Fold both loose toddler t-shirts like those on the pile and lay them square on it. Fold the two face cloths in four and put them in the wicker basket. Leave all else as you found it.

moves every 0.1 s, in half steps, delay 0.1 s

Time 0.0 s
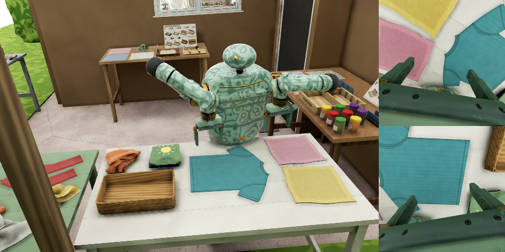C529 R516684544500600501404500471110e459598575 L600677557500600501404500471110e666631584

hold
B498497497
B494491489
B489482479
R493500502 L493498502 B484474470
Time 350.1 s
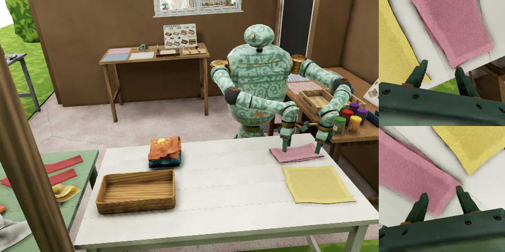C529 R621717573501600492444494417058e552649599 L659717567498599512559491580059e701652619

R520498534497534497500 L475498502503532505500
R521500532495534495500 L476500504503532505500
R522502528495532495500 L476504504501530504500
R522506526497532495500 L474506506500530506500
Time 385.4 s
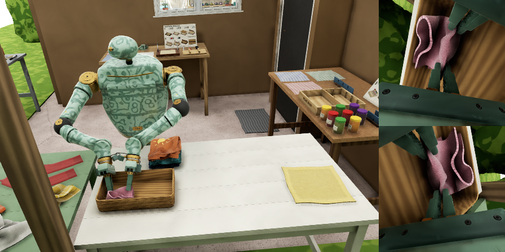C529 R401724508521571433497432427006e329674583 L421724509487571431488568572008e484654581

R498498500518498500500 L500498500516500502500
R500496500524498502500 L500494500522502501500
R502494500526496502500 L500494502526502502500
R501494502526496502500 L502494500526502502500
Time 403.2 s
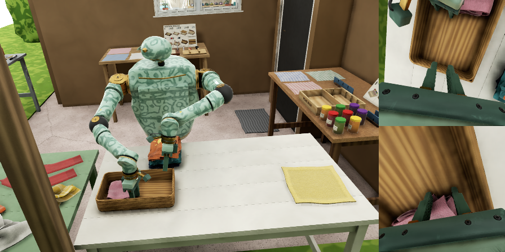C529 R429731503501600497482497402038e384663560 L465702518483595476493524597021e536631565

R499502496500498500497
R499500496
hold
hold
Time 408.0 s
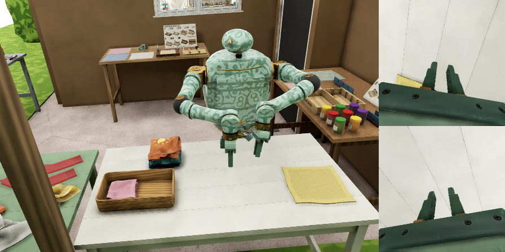C529 R543701522500599486489486402026e486649578 L576702538483595476493524597021e644631585

R500500500 B494548500
B495543500
B496539500
B496535500
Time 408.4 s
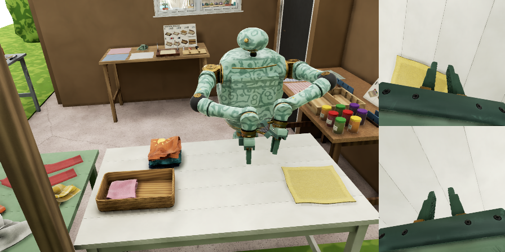C529 R564701526500599486489486402026e507649581 L596702542483595476493524597021e665631589

B497529500
B497523501
B498518501
B499512500
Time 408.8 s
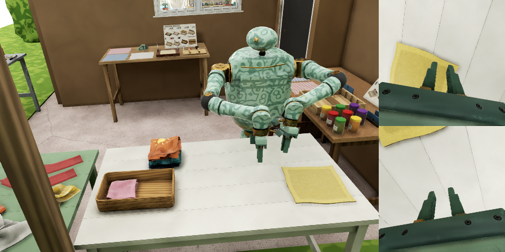C529 R576701528500599486489486402026e520649584 L608702544483595476493523597021e678631591

B499506500
hold
hold
hold
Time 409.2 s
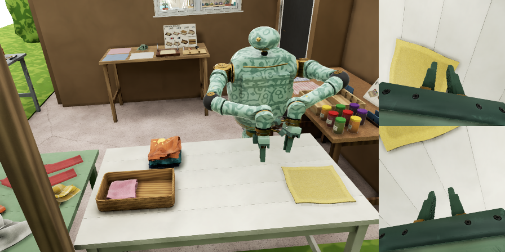C529 R578701528501599486489486402026e524649584 L610702544483595476493524597021e681631592

hold
hold
hold
R501500502500500500525 L504500501500500500531
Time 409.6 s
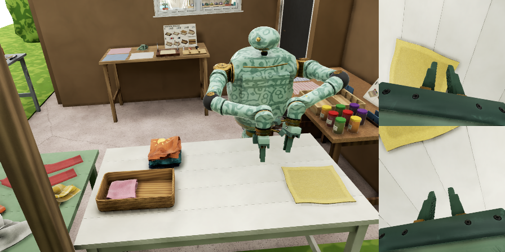C529 R578701528501599486489486402026e523649584 L610702544483595476493523597021e681631592

R513506507 L520506501502500499500
R526516513502498500500 L539514501505502497500
R537524517504498501500 L558522500507502496500
R545526519506498500500 L570528499508502494500
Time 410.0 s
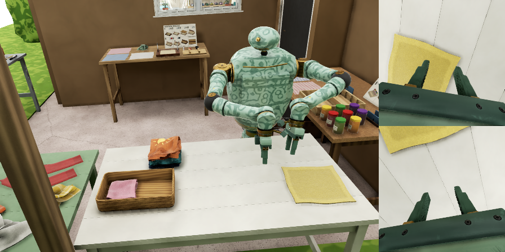C529 R582704530500599487490487401051e525650584 L616704544484596478494521598052e684632592

R548528522506496500500 L574530500508502492500
R548530522504496501500 L576528500508504492500
R548530522504498501500 L576528500510504492500
R548530522506498500500 L576530500510502492500
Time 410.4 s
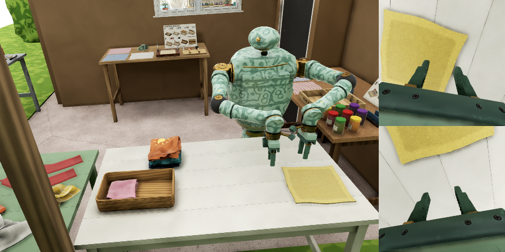C529 R592710535500600491492491401051e533653583 L633711544489598485498515599052e692636595

R546530522506496500500 L577530498508502492500
R546530524504496499500 L574528500508502494500e528510513
R548530524504498501500 L577528498508502494500e524508512
R548530522504498501500 L577528498508502492500
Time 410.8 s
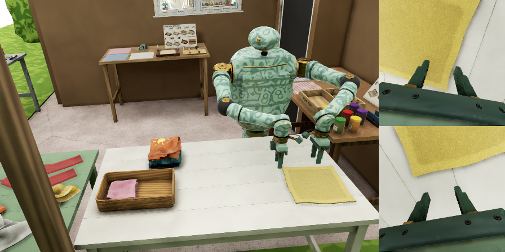C529 R602717539500600495495495400051e541657583 L649718544494599492500508600052e699639598

R546530522504496499500 L574528500510502492500
R544530521506496500500 L570528499508502494500
R535522517 L556520499506502493500
R526514513502500500500 L541514502505502495500
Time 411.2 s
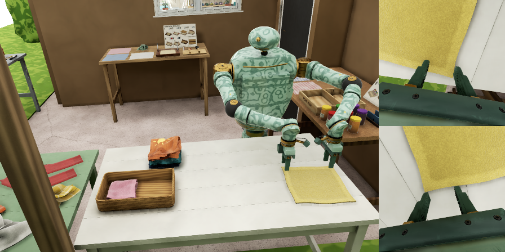C529 R612724544500600499497499400051e552660585 L665724543499600498502502600052e704642600

R511506507 L520506501
hold
R500500502
hold
hold
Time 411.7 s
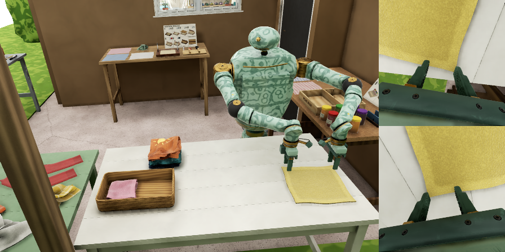C529 R615725545500600500497500400051e555661585 L669725543500600500503500600052e704644601

hold
R500506500 L500506502
R502514499 L500516502
R503520497 L500520500
R503518497500498500500 L500518500
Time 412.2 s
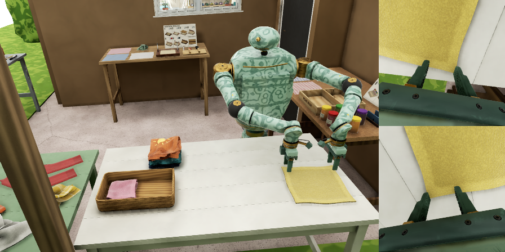C529 R615727545500600500497500400051e556662586 L669727544500600500503500600052e704645601

R502518499 L500518502
R502516500 L500516502
R500510500 L500510500
R500502500
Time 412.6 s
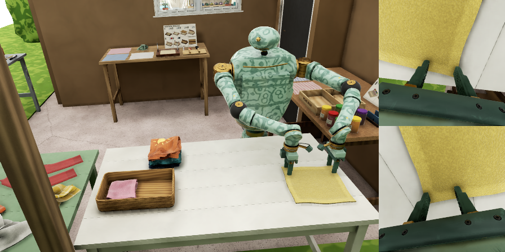C529 R616731544500600500497500400051e558664587 L669731544500600500502500600052e703648601

hold
hold
hold
R500502500 L500502502
R500504502 L500504502
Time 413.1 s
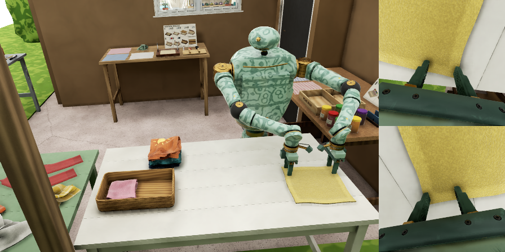C529 R616732544500600500498500400051e559664587 L669732543500600500502500600052e703648601

R500504502 L500504502
R500506502 L500504500
L500506500
L500506500
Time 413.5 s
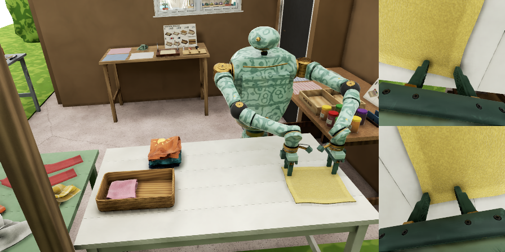C529 R616732544500600500498500400051e559665587 L669733543500600500503500600052e703649601

L500506500
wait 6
R500506500500500500497 L500506502500500500497
hold
R500504502502500500497 L500504500500500500497
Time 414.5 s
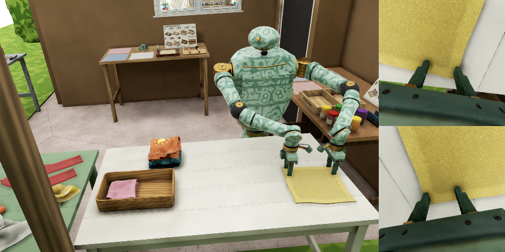C529 R616732544500600499498499400049e559665587 L669733544500600500503500600050e703649600

hold
R500506500500500500497 L500506500500500500497
hold
R500504502500500500497 L500504500500500500497
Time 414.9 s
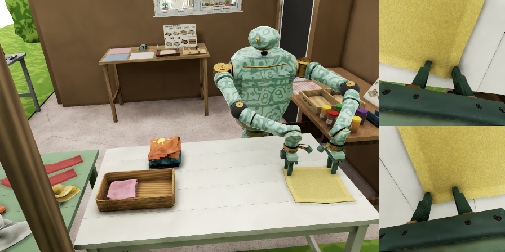C529 R616732544500600500498500400043e559665587 L669733543500600500503500600044e702649600

hold
R498506501500500500497 L500506502500500500497
hold
R498506500502500500497 L500504502500500500497
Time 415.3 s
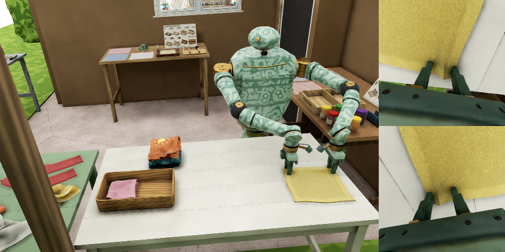C529 R616732544500600499498499400038e558665587 L669733543500600500503500600039e702649600

hold
R500504500500500500497 L500506500500500500497
hold
R500506502500502500497 L500506500500500500497
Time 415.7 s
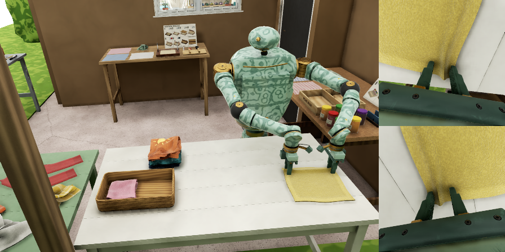C529 R616732544500600500498500400032e559665587 L669733543500600500503500600033e702649600

hold
R500506502500500500497 L501504502500500500497
hold
R498506500502500500497 L500506500500500500497
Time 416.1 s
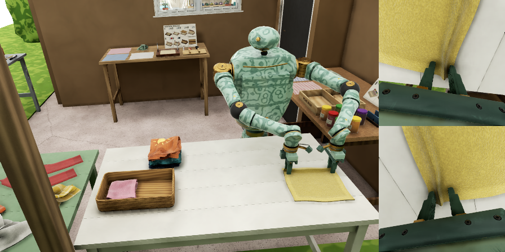C529 R616732544501600499497499400027e558665587 L669733544500600500503500600028e703649601

hold
R500506500500500502497 L500506500500500500497
hold
R500504502500500500497 L501506502500500500497
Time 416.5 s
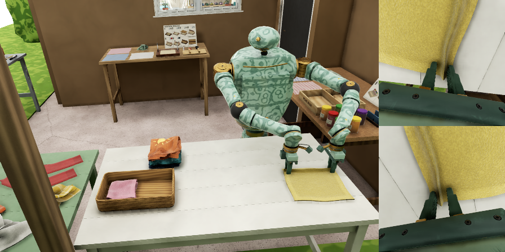C529 R616732544500600500497500400021e559665587 L669733543500600499503501600022e703649600

hold
R498506500500500500497 L500506500502500500497
hold
R498506500502500500497 L500506500500500500497
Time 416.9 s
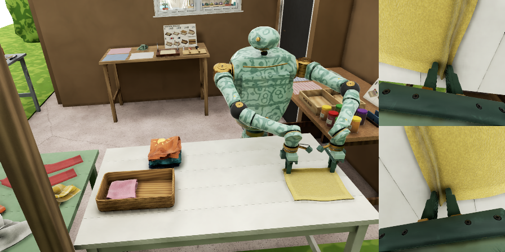C529 R616732544500600499497499400017e559665587 L669733543500600500503500600017e702649600

hold
R500506500500500500497 L501504502500498500497
hold
L500506500500500500497
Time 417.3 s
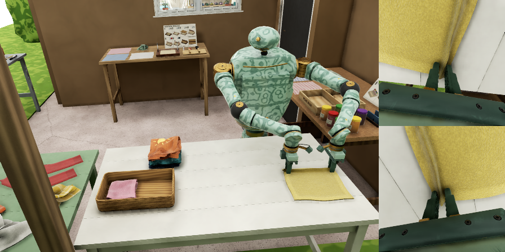C529 R616732544500600500498500400014e559665587 L669733544500600500503500600013e703649601

hold
L500506500500500500497
R498504500
hold
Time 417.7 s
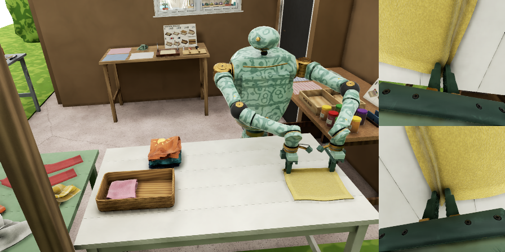C529 R616732544500600500497500400014e559665587 L669733544500600499503501600008e703649601

R498506500500500500497
hold
hold
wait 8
R498506500500500500494
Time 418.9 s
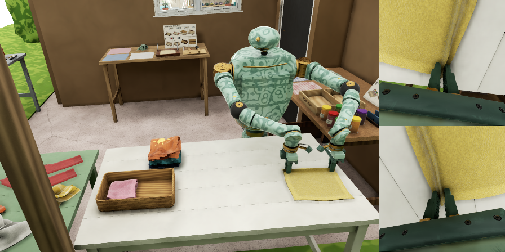C529 R616732544500600500498500400012e559665587 L669733544500600499502501600008e703649601

R498506500500500500494
hold
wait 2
R498496508501500502500 L502494509
R500486518501498502500 L501484521502498500500
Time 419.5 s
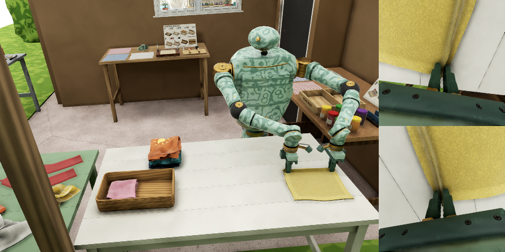C529 R616732544501600500498500400007e558665587 L669733544500600499502501600007e703649601

R498486534 L497484536
R494490548500500500490 L496490550
R493496560 L494496558
R493498562 L493498562
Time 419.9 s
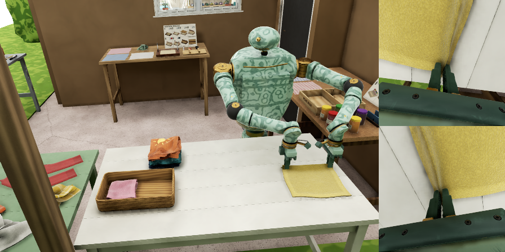C529 R615730551500600500498500400004e553665586 L669731551500600500502500600007e708646604

R492498566 L492498564
R492498566 L490498565
R492498564 L490500564
R493498562 L491500562
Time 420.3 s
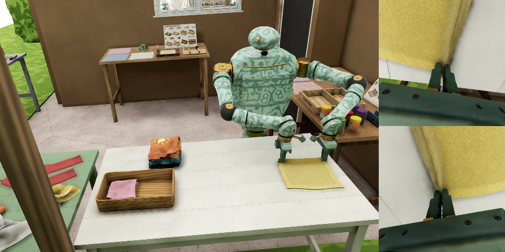C529 R613730565500600500498500400004e545666586 L667730565500600500502500600007e715644609

R491498562 L491498562e517488515
R491500560 L491498562
R491498562 L491498560
R492498558 L492500558
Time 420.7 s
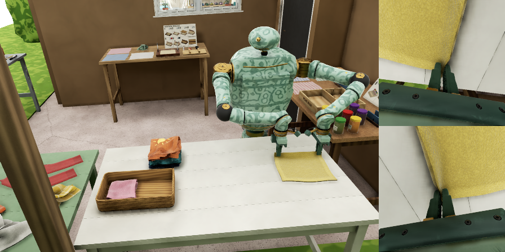C529 R611729579500600500498500400004e540666586 L665730578500600500502500600007e720642613

R493498546 L493500546500500498500
R494500532 L494500532
R498500516 L496500516
R499500506500500500500 L499500506
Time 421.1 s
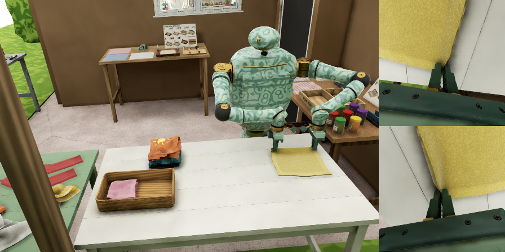C529 R610729589499600500498500400004e538666586 L663730588500600500501500600007e722642615

hold
R500498500
hold
hold
hold
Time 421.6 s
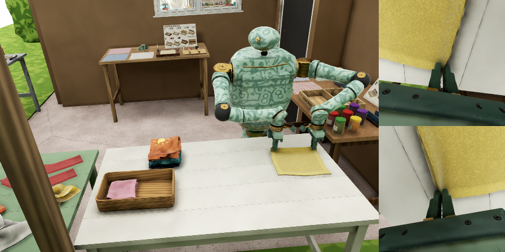C529 R610729589499600500498500400004e538666586 L663730589500600500501500600007e722642615

L500500500
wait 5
R499488496 L501488496
R500476490 L500476490
R500466484 L498466483
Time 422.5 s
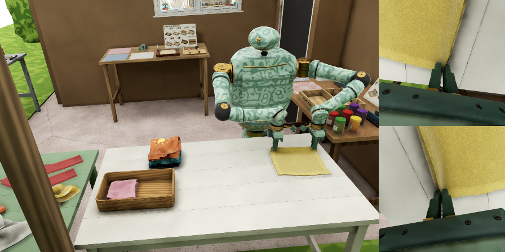C529 R610727588499600500498500400004e538665586 L663728588500600500501500600007e722642615

R499464479 L498464477
R499466473502500499500 L499466473502500500500
R497472470504500499500 L499472471506500501500
R498476467506500500500 L499474465508502500500
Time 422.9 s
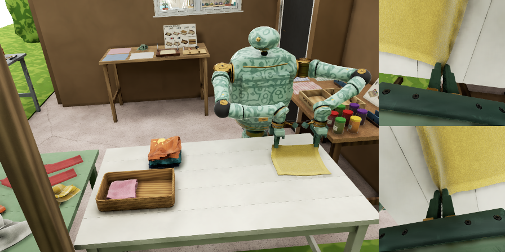C529 R609720583500600502498502400004e537660584 L663721583500600501501499600007e721638614

R499478465508502500500 L498478460508502500500
R499484463511502499500 L498484460508502500500
R499492463511502499500 L498490460508502500500
R497498462510502500500 L498496458510502500500
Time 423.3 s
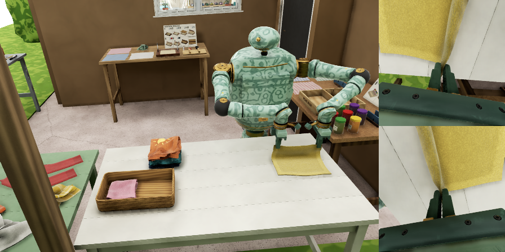C529 R609716575500600509497509400004e538657584 L663717574500600508503492600007e717636610

R497502462510502500500 L498502458511502499500
R499504465511502499500 L500504459511502499495
R499506465511502499500 L499506461511502499500
R499510465511502499500 L498510460510502500500
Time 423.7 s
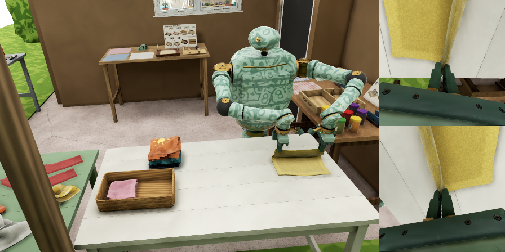C529 R609717567501599517496517402004e540657583 L662718564501599517504483598005e710637604

R498514467511502499500 L497514462510502500500
R498520467510502500500 L499518463509502498500
R499524469510502500500 L500522465509502498500
R499528473508502500500 L499528469509500498500
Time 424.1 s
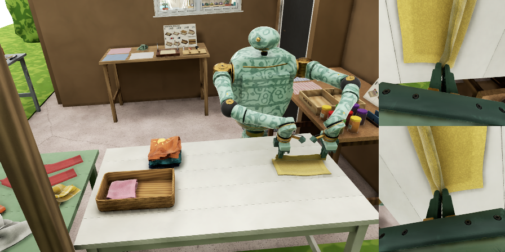C529 R609721559501597525494525403004e546659584 L662721556501597525506475597005e701641599

R498530477506502500500 L500530475508500500500
R498526483506500500500 L499524481506502500500
R498520491504500499500 L499518487504502499500
L501510496
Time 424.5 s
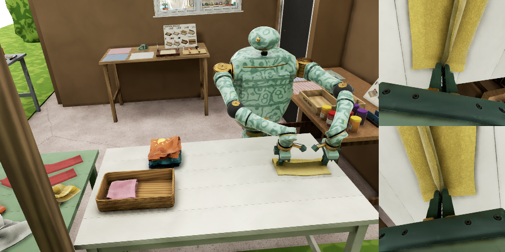C529 R609727554502595531494531405004e554662585 L662727550502595531507469595005e691648595

hold
hold
hold
R500500500502500500516 L500498500500500500516
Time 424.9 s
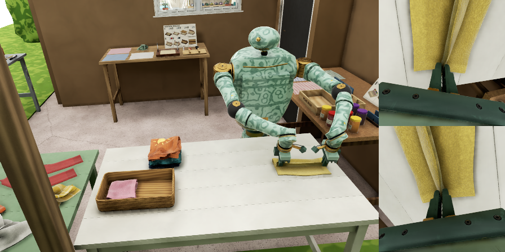C529 R608727554502595530494530405004e555663586 L662728550502595531507469595005e689649594

hold
hold
hold
hold
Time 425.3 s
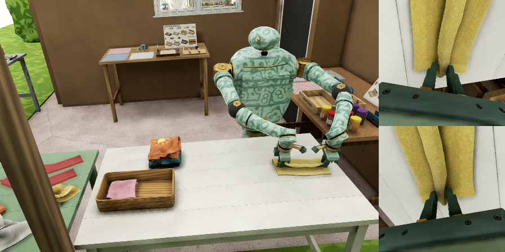C529 R608727554502595531494531405020e556662586 L662728550502595531507469595021e689649594

L500500502
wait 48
R498500493496500501500 L500500494496500501500
R496502483492500500500 L498502483492500500500
R496502474487500501500 L498504475490498500500
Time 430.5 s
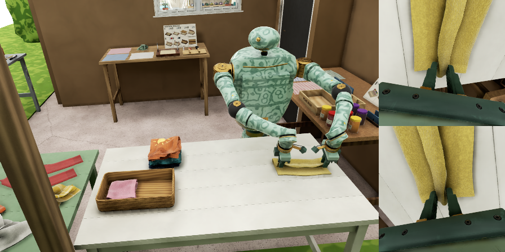C529 R608728553502595530494530405020e556662586 L662728549502596530507470595021e689649594

R498504468485498500500 L497504470487498501500
R499506465483498502500 L498504468483498502500e498494500
R499504465483498502500 L499504469484498500500
R496502466485498500500 L499500469484498500500
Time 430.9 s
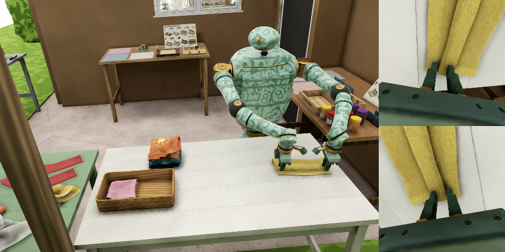C529 R608729546501598520494520402020e557662586 L661730543501598521506479598021e687650594

R498502467485500500500 L498500468485500500500
R498500467487500501500 L498500468487500501500
R498498468489498501500 L497500470489498501500
R498498475490498500500 L500498475492498500500
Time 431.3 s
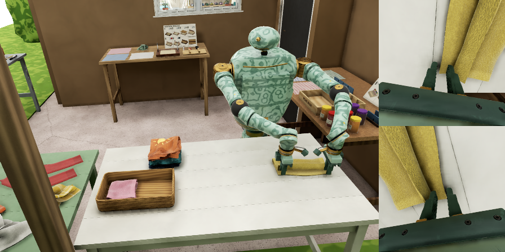C529 R607729538500599510495510401020e560661586 L661730536500599510505490599021e686650594

R500500484 L500498484494500500500
hold
R500498498498500501500 L500498498498500500500
L500498500
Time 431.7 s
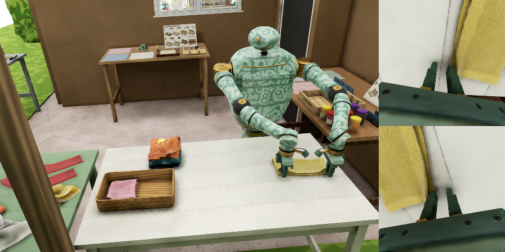C529 R607729534501600506496506400020e562660587 L661730532500600506504494600021e684651593

hold
hold
hold
R500486494494500499500 L499486498494498500500
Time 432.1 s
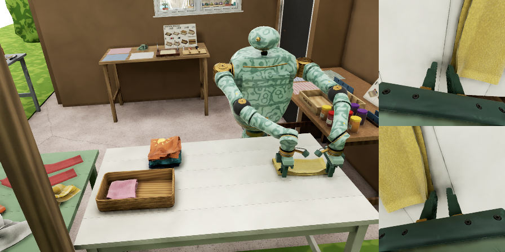C529 R607729534500600505496505400020e562660587 L661730532500600505504495600021e684651593

R500472485490496498500 L497472495489494501500
R496460484493484496500 L489458512493484502500
R495454488497476495500 L482454531497476503500
R495470495500482498500 L485468525499482504500
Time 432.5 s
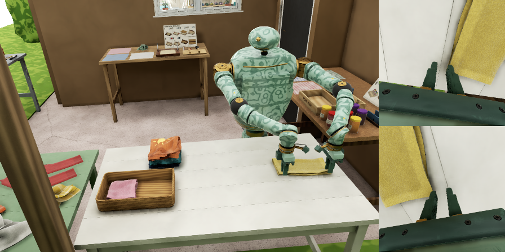C529 R607723531502600500504500400020e558658585 L659724533499600500496500600021e689646594

R498490500
hold
hold
hold
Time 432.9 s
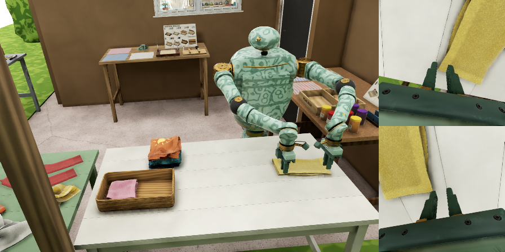C529 R606720531502600501509501400020e558657585 L658721535498600500490500600021e693643595

hold
R500498500 L500498502
L500496502
hold
